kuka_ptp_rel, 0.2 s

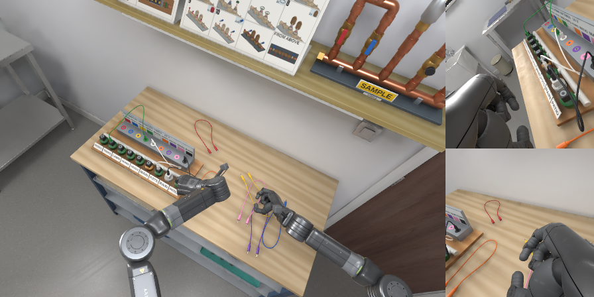R joints 92 28 -91 93 57 -44 100, 578 39 1082, 6 68 -73, 100 -9 0, 7, tips 17 31 106, 18 64 108, 6 43 75, -10 40 66, -22 39 60. L joints 99 33 -101 78 56 -105 114, 586 316 1053, 6 15 -99, -27 -95 -16, 13, tips 17 -27 107, 17 -67 108, 7 -44 74, -10 -40 66, -22 -39 60. Torso joints 333. Base. Camera 150 196 2035, 56 1 -83, 17 -98 10

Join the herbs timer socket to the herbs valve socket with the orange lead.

R: PTP_REL {A1 -0.01, A2 -0.10, A3 -0.01, A4 -0.13, A5 0.04, A6 0.01, A7 -0.05}
L: PTP_REL {A1 -0.03, A2 0.00, A3 -0.01, A4 -0.11, A5 -0.01, A6 0.09, A7 -0.07}
L: GRIP(13.9)
SET_base({forward -2.9, left -21.6, turn_left 0.56})
